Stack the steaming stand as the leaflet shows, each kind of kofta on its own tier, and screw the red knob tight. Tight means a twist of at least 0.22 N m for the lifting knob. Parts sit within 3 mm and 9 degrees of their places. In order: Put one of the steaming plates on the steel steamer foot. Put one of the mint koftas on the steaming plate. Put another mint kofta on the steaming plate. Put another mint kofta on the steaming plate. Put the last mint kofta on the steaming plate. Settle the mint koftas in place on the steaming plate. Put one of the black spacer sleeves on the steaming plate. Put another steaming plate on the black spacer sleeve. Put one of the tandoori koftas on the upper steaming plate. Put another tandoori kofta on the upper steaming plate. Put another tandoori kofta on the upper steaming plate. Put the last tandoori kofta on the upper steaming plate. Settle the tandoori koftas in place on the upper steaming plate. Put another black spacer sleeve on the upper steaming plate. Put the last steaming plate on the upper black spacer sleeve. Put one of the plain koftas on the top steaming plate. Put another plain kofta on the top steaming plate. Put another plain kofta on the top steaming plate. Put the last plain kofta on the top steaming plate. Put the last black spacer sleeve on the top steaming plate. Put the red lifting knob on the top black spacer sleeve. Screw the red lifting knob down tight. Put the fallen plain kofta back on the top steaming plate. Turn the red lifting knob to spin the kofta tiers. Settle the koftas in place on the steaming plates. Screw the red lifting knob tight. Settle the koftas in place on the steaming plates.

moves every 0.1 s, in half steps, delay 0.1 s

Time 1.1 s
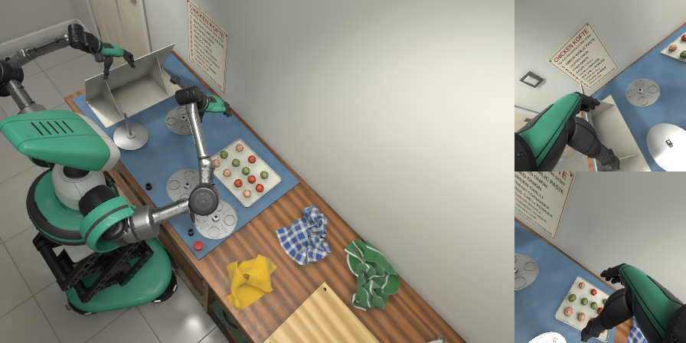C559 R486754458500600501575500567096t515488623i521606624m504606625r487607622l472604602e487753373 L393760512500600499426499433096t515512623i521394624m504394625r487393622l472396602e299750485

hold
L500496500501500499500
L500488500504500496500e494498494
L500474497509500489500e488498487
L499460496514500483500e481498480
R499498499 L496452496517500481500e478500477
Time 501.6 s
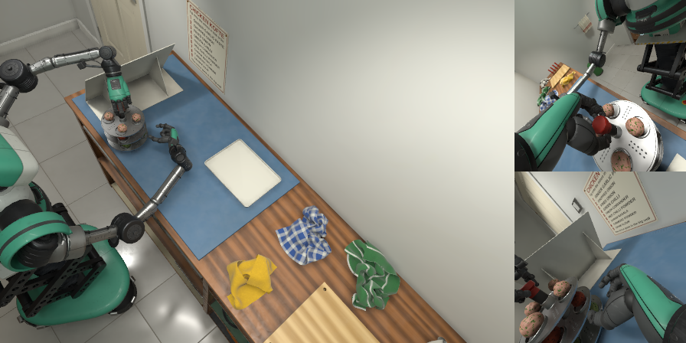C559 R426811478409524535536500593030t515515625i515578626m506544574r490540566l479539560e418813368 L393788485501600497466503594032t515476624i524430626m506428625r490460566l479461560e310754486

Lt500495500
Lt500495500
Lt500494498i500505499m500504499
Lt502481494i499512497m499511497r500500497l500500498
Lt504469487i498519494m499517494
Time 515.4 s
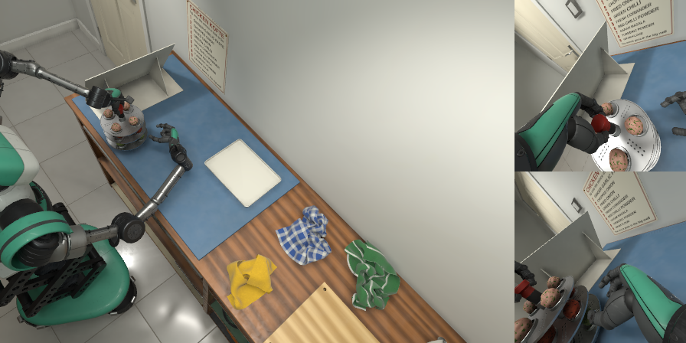C559 R427811479409523535536500593030t515515625i515578626m506544574r490540566l479539560e418813368 L393786483500600503506503400023t514469624i524431625m505432625r490457556l478458551e310727472

L499484496503482500500e517496489
L499484496501484499500e516496490
L497482497501484499500e513494490
L497484494500486500500e513494490
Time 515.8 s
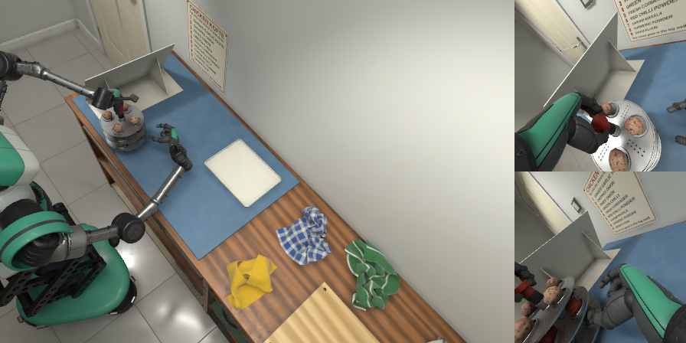C559 R427811479409524535536500593030t515515625i515578626m506544574r490540566l479539560e418813368 L393786483499600503519504402023t514469624i524431625m505432625r490457556l478458551e314727470

L497486494501488501500e511498492
L499484496501490501500e510498493
L499484496501490499500e509498495
L497482497501492499500e506496494
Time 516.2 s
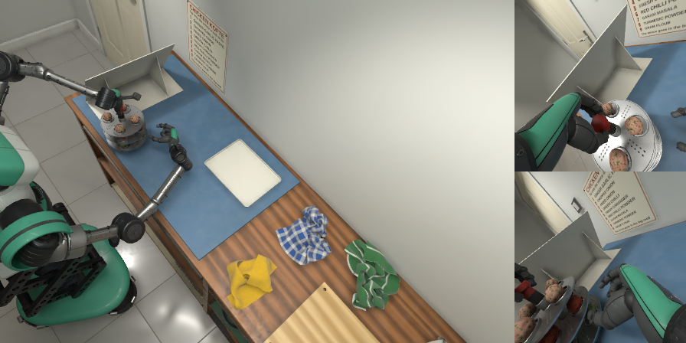C559 R427811479409523535536501593030t515515625i515578626m506544574r490540566l479539560e418813368 L393786483498600503527503404023t514469624i524431625m505432625r490457556l478458551e317727469

L496484496500494500500e506496494
L496484496501494501500e506496494
Le503496494
L499484496501498499500
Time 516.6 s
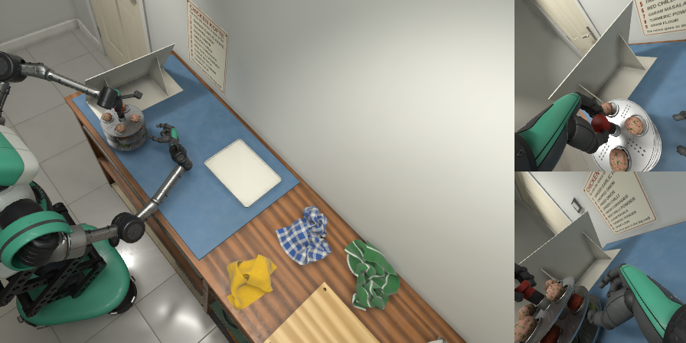C559 R427811479409524535536500593030t515515625i515578626m506544574r490540566l479539560e418813368 L393786483498600503532503405023t514469624i524431625m505432625r490457556l478458551e318727469

L497482497501498499500
L497482497
hold
hold
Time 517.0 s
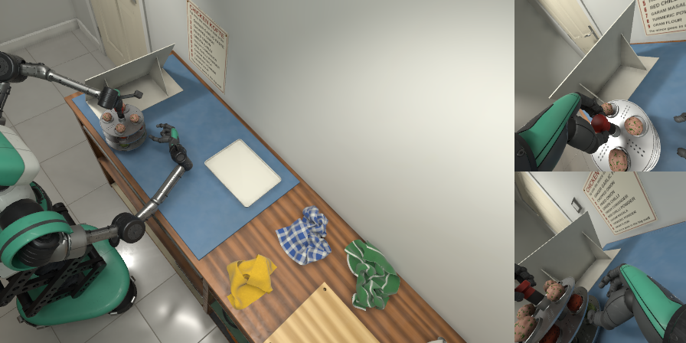C559 R427811479409524535536500593030t515515625i515578626m506544574r490540566l479539560e418813368 L393786483499600503534503406023t514469624i524431625m505432625r490457556l478458551e318727469

hold
hold
hold
hold
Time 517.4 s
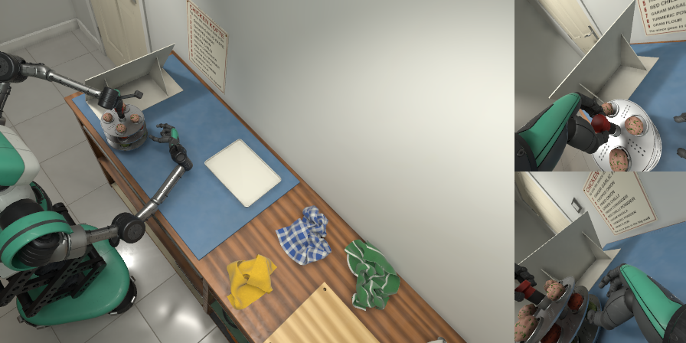C559 R427811479409524535536500593030t515515625i515578626m506544574r490540566l479539560e418813368 L394786483499600503534503406023t514469624i524431625m505432625r490457556l478458551e318727469

hold
hold
hold
hold
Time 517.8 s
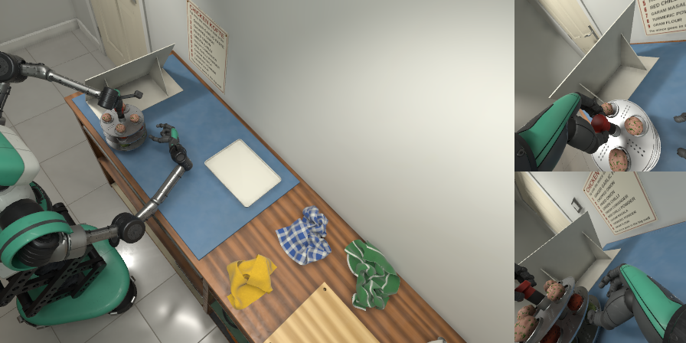C559 R427811479409524535536500593030t515515625i515578626m506544574r490540566l479539560e418813368 L393786483499600503534503406023t514469624i524431625m505432625r490457556l478458551e318727469

hold
L496486496
hold
L497488494
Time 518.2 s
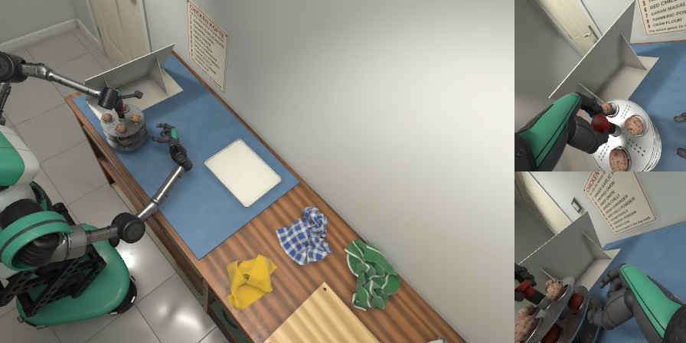C559 R427811479409524535536500593030t515515625i515578626m506544574r490540566l479539560e418813368 L393787483499600503534503406023t514469624i524431625m505432625r490457556l478458551e318727469

L499486496
L499486496
hold
hold
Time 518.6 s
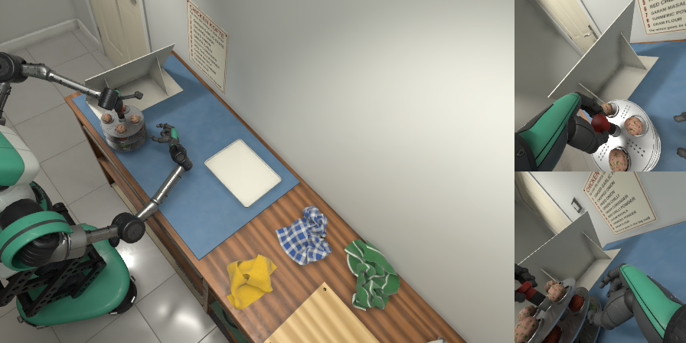C559 R427811479409524535536500593030t515515625i515578626m506544574r490540566l479539560e418813368 L393787483499600503534503406023t514469624i524431625m505432625r490457556l478458551e318727469

L496484496
L496486496
L497486497
hold
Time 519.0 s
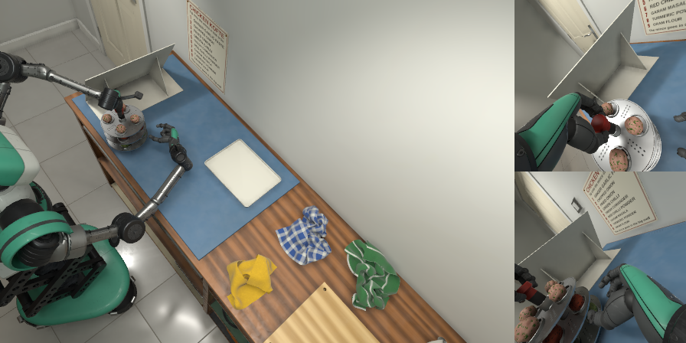C559 R427811479409524535536500593030t515515625i515578626m506544574r490540566l479539560e418813368 L393787483499600503534504406023t514469624i524431625m505432625r490457556l478458551e318727469

hold
L497486497
hold
L497488497
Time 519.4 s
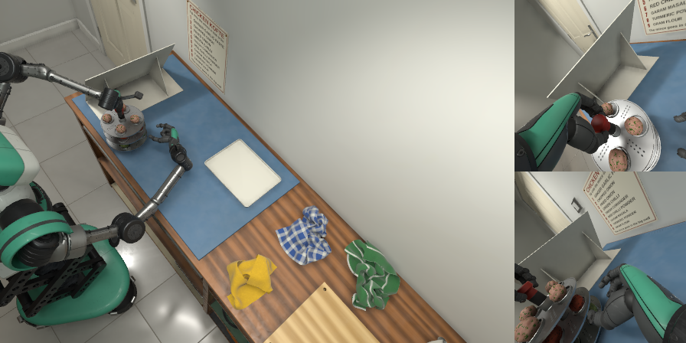C559 R427811479409524535536500593030t515515625i515578626m506544574r490540566l479539560e418813368 L393788483499600503534504406022t514469623i524431625m505432625r490457556l478458551e318727469

hold
L497490497
hold
L500492497
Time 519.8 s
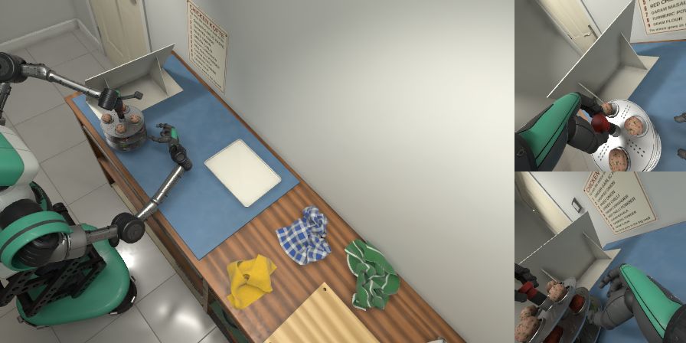C559 R426811479409524535536500593030t515515625i515578626m506544574r490540566l479539560e418813368 L393788483499600503534504406022t514469623i524431625m505432625r490457556l478458551e318727469

hold
L499494496
Le503498497
L500496497
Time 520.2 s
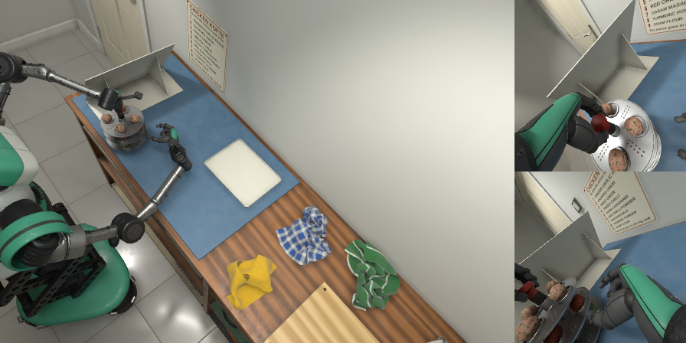C559 R426811479409524535536500593030t515515625i515578626m506544574r490540566l479539560e418813368 L393788483499600504534504406022t514469623i524431625m505432625r490457556l478458551e318727469

hold
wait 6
L499498499
hold
L497512497t504475490i498515496m500512495
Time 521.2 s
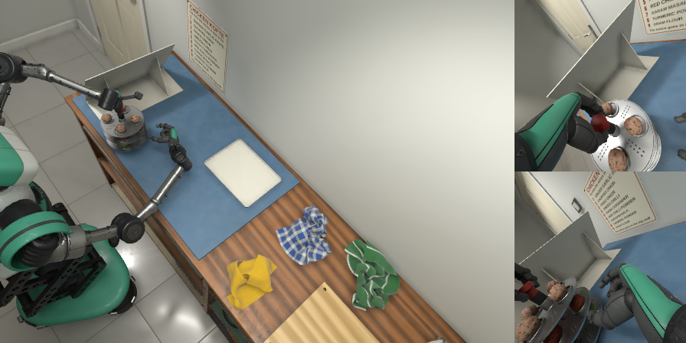C559 R426811479409524535536500593030t515515625i515578626m506544574r490540566l479539560e418813368 L393788483499600504534504406021t514468623i523432625m505432625r490457556l478458551e318727469

Lt501491498i499505499m500504499
Lt500503501i500499501m500498501
Lt500504501i500497500m500497501
Lt500504500i500497500m500496501
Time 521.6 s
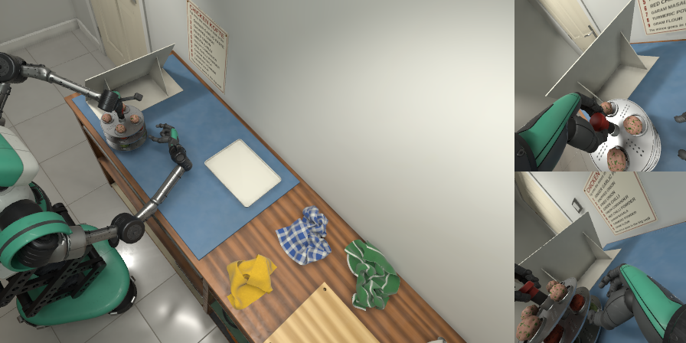C559 R426811478409524535536500593030t515515625i515578626m506544574r490540566l479539560e418813368 L393789483499600504534504406019t514467623i524431626m505433624r490457556l478458551e318728469

Lt500504500i500497500m500496500
Lt500508500i500495500m500494500r500501501l500501501
Lt500514501i500490500m501489500r500501502l500500503
Lt501516501i500489500m501488500r500502506l500501504
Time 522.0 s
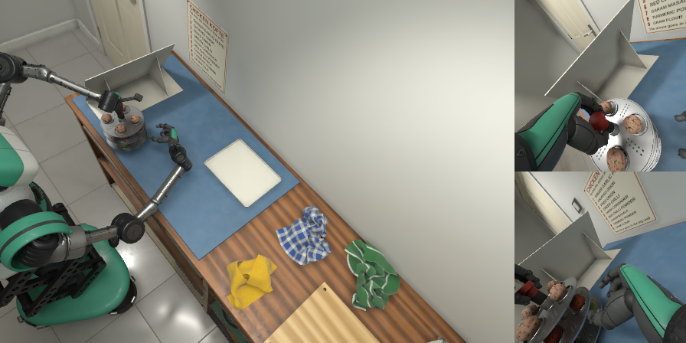C559 R426811479409524535536500593030t515515625i515578626m506544574r490540566l479539560e418813368 L393790483499600504534504406029t514472623i524427626m505428625r490457556l478458551e318728470

Lt501512501i500493500m501493500r500501504l501502506
hold
Lr500502503l500500502
Lt500501500r500502503l500500502
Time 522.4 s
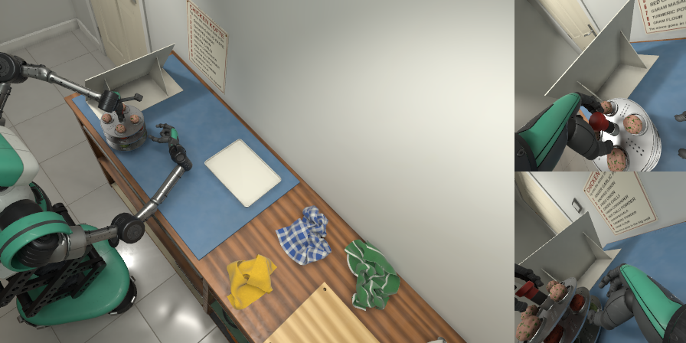C559 R426811479409524535536500593030t515515625i515578626m506544574r490540566l479539560e418813368 L393790483499600504534504406055t515488624i524418626m506417625r490459561l478460557e318728470

L500492500r500501503
L500482500r500500502e499490493
L500470500e496486490
L499462499r500499501l501501501
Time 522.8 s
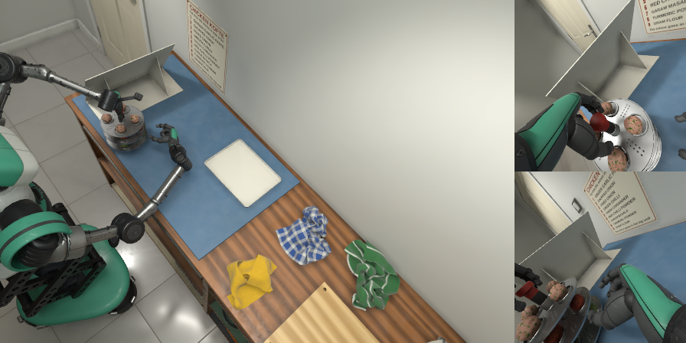C559 R426811479409524535536500593030t515515625i515578626m506544574r490540566l479539560e418813368 L393788483499600504534504406056t515488624i524418626m506417625r490461564l478460559e318727469

L499458499r500499501
L500458500
L500464500
L499474499
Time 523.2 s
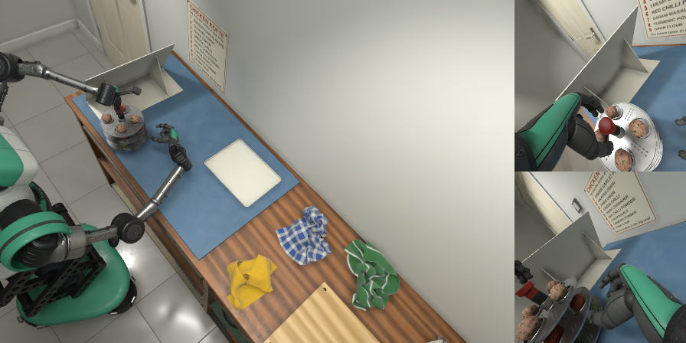C559 R426811479409524535536500593030t515515625i515578626m506544574r490540566l479539560e418813368 L393781483499600504534504406056t515488624i524418626m506417625r490460566l479461560e317725467

hold
hold
hold
hold
L500498500
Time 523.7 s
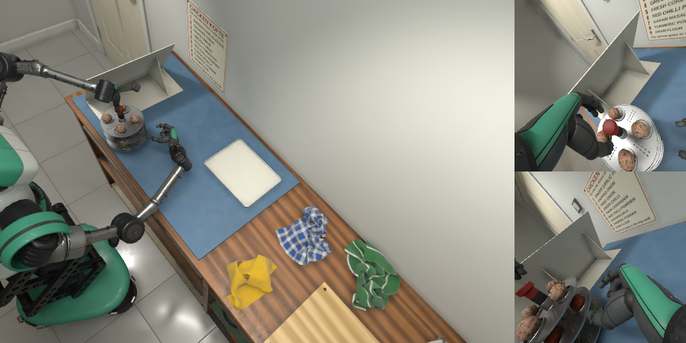C559 R426811479409524535536500593030t515515625i515578626m506544574r490540566l479539560e418813368 L393777483499600504534504406056t515488624i524418626m506417625r490460566l479461560e317724467

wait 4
L500500500
L501502501
hold
hold
L500500500
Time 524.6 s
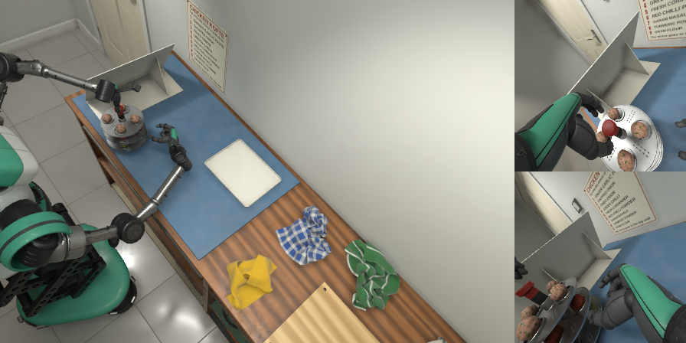C559 R426811479409524535536500593030t515515625i515578626m506544574r490540566l479539560e418813368 L393778483499600504534504406056t515488624i524418626m506417625r490460566l479461560e317724467

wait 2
R497500500
R493500501
R490500501
R487498501
R487498501
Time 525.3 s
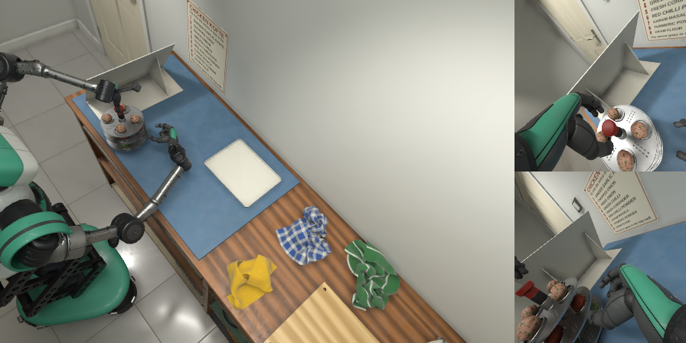C559 R425811479409524535536500593030t515515625i515578626m506544574r490540566l479539560e417813368 L393778483499600504534504406056t515488624i524418626m506417625r490460566l479461560e317725467

R487500501
R487500501501500499500
R486500503
R487500504
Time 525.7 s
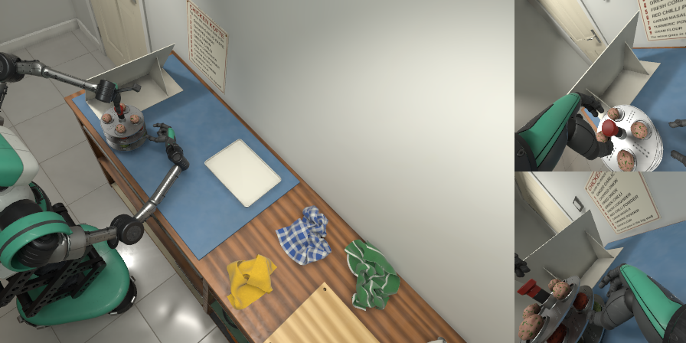C559 R423811479409524535536500593030t515515625i515578626m506544574r490540566l479539560e417815367 L393778483499600504534504406056t515488624i524418626m506417625r490460566l479461560e317725467

R487500504
R489498503
R487500501
R489500503499500499500
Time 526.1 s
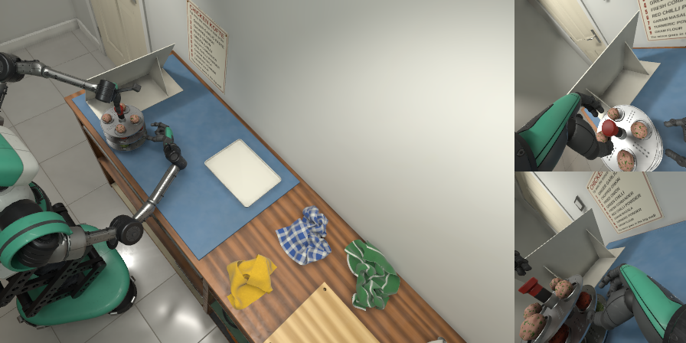C559 R420811480409524535536500593030t515515625i515578626m506544574r490540566l479539560e416816367 L393778483499600504534504406056t515488624i524418626m506417625r490460566l479461560e317725467

R487500504
R487496504
R487498504
R489500503
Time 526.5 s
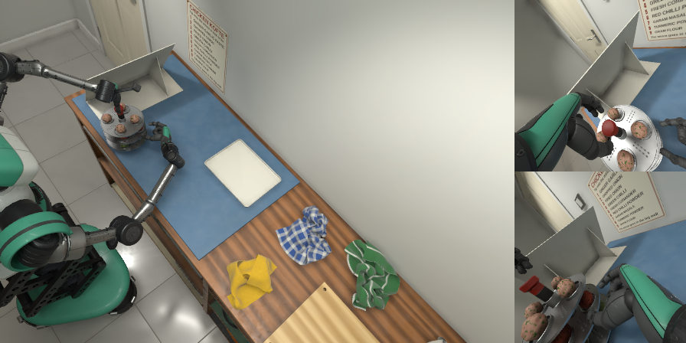C559 R418811480410525535536500593030t515515625i515578626m506544574r490540566l479539560e416816367 L393778483499600504534504406056t515488624i524418626m506417625r490460566l479461560e317725467

R489500503
R489500503
R487500504
R487500504
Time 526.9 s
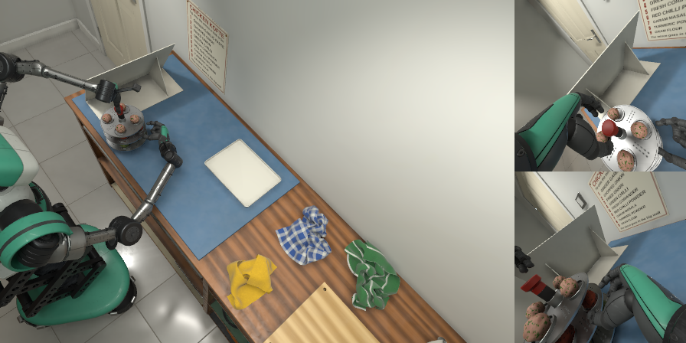C559 R416811481410525535536500593030t515515625i515578626m506544574r490540566l479539560e415817367 L393778483499600504534504406056t515488624i524418626m506417625r490460566l479461560e317725467

R487500504
R487498504
R487498504
R487498504
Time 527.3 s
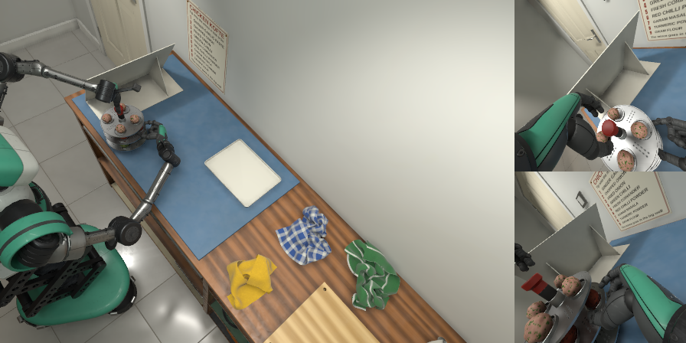C559 R413811482410525535536500593030t515515625i515578626m506544574r490540566l479539560e414818367 L393778483499600504534504406056t515488624i524418626m506417625r490460566l479461560e317725467

R490500504
R490500504
R489498505
R487498504
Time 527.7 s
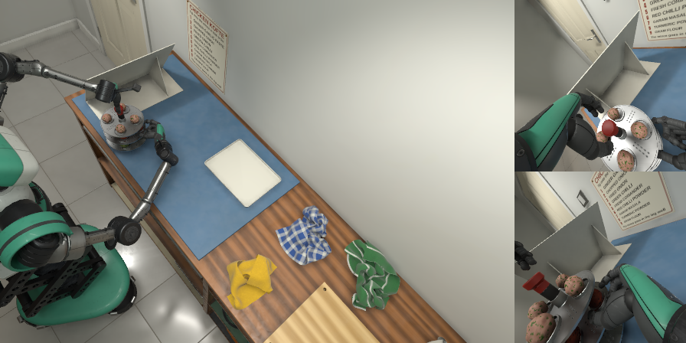C559 R411811483410525535536500593030t515515625i515578626m506544574r490540566l479539560e414818367 L393778483499600504534504406056t515488624i524418626m506417625r490460566l479461560e317725467

R491498503
R496500501
hold
hold
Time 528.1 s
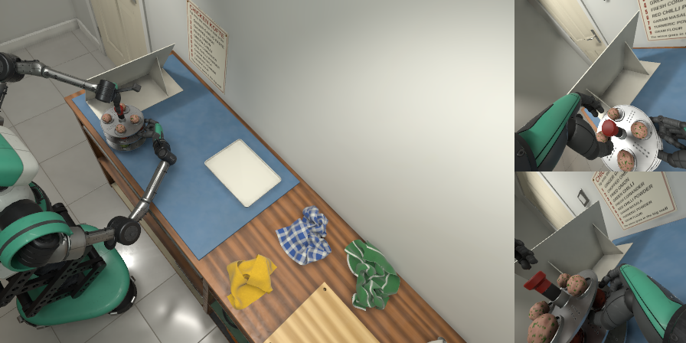C559 R409811484410525535536500593030t515515625i515578626m506544574r490540566l479539560e413818367 L393778483499600504534504406056t515488624i524418626m506417625r490460566l479461560e317725467

hold
R499500499
Rt500503500i500496500
Rt500506500i500494500
R500500500i500493500
Rt500505500i500493500
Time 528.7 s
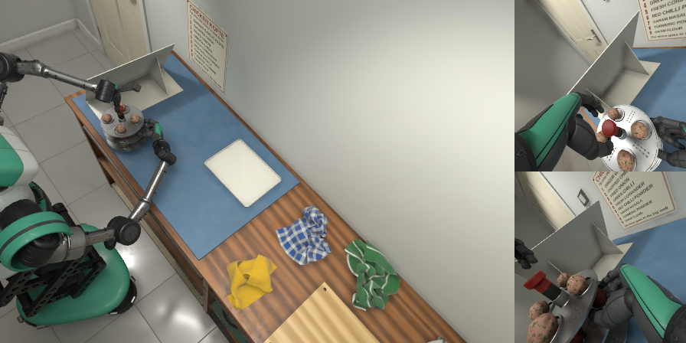C559 R409811484410525535536500593025t515519625i515574626m506544574r490540566l479539560e413819367 L393778483499600504534504406056t515488624i524418626m506417625r490460566l479461560e317725467

Rt500505500i500493500
Rt500500499i500497499
Rt500504499i500495498m500500499r500500499l500501499
Rm500500497r500500497l500500498
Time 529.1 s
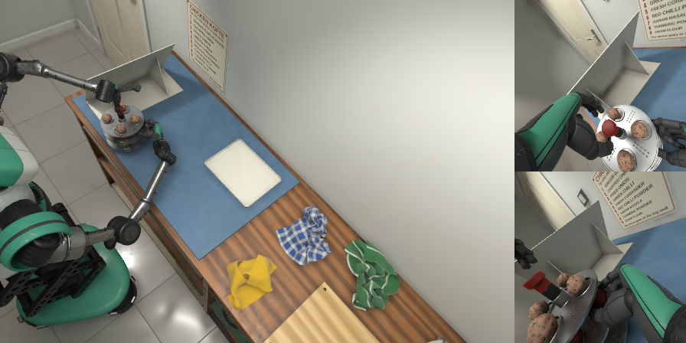C559 R409811484410525535536500593022t515520625i515570626m506544574r490540566l479539560e413818367 L393778483499600504534504406056t515488624i524418626m506417625r490460566l479461560e317725467

Rt500506499i500494499
Rm500500497r500500497l500500498
hold
hold
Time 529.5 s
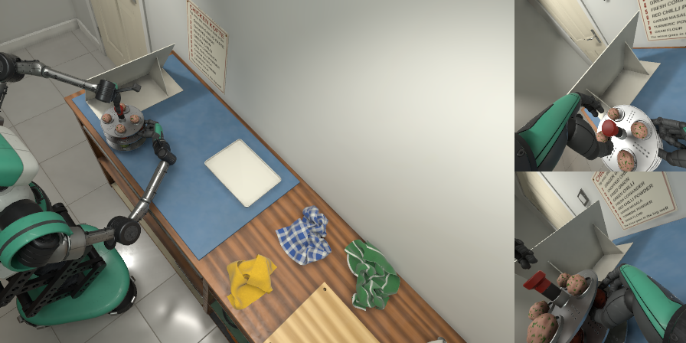C559 R409811484410525535536500593021t515521624i515570625m506544571r490540563l479539557e413818367 L393778483499600504534504406056t515488624i524418626m506417625r490460566l479461560e317725467

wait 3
R501498499m500500499r500501499l500501499
R500496500
hold
R497496503
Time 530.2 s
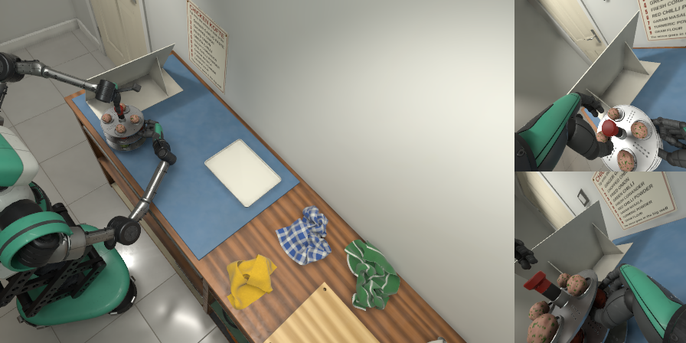C559 R409811484410525535536500593021t515521624i515570626m506544569r490541561l478540556e413818367 L393778483499600504534504406056t515488624i524418626m506417625r490460566l479461560e317725467

R493498504
R491498505
R494500506
R497500503
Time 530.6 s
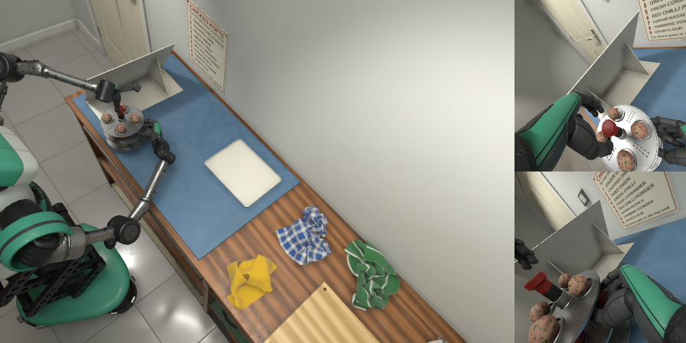C559 R408811485410525535536500593021t515521624i515570626m506544569r490541561l478540556e413818368 L393778483499600504534504406056t515488624i524418626m506417625r490460566l479461560e317725467

R499502501
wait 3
R499500499
hold
R500502500t500503500i501496500
